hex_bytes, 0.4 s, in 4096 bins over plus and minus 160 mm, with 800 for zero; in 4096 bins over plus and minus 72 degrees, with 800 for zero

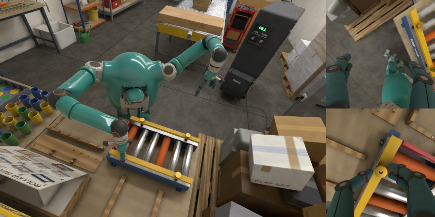R -114 783 369, 0 100 0, -18 0 98, 34, tips 0 -26 146, 12 25 147, -12 25 146. L 333 592 727, 0 100 0, -78 0 -62, 126, tips 0 75 145, 12 -74 147, -12 -74 147. Base. Camera 930, 9 73 67, 99 -12 0

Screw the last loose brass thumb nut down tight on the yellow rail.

7FB8018028057FE252BB3800800800800800800800800800800800800800800800000800800800800800800800800800800800800
